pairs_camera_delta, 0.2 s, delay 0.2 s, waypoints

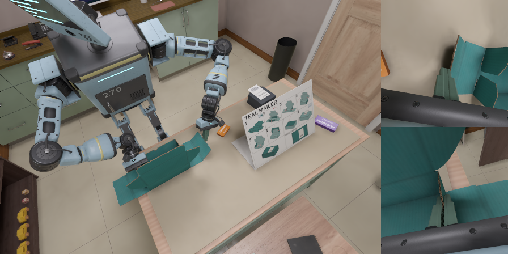R -225 255 920, 44 90 3, -88 43 -21, 2. L 79 63 1018, -8 86 50, -84 21 -49, 0. Base. Camera 917, -10 -60 -79

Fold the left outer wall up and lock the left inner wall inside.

R: position x=-1 y=+3 z=+6 rotation rx=-0.9 ry=+0.9 rz=-0.5 grip=-2 | L: position x=-21 y=+9 z=-7 rotation rx=-1.9 ry=-2.9 rz=+2.8 | base forward=+0 left=+1 turn_left=+0.0
